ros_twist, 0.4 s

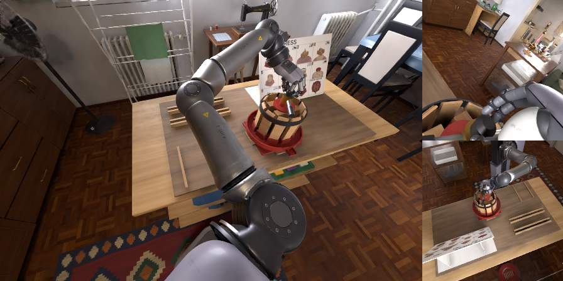R 218 -572 244, -13 -29 -95, -99 14 10, 25, tips 12 21 105, 20 59 105, 5 59 106, -9 36 47. Base. Head -46 53. Camera 103 -55 554, 42 -43 -80, -72 -70 0

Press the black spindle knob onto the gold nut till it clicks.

twist: {linear: {x: 0.007, y: 0.017, z: 0.042}, angular: {x: 0.02, y: 0.01, z: -0.01}}
gripper: {position: 0.041}
thumb: {thumb_x: 0.000, thumb_y: -0.019, thumb_z: 0.000}
index: {index_x: 0.000, index_y: 0.013, index_z: 0.000}
middle: {middle_x: 0.002, middle_y: 0.017, middle_z: -0.001}
ring: {ring_x: 0.000, ring_y: -0.004, ring_z: 0.014}
cmd_vel: {linear: {x: 0.000, y: 0.000}, angular: {z: 0.000}}
head: {pan: 0.00, tilt: 0.00}
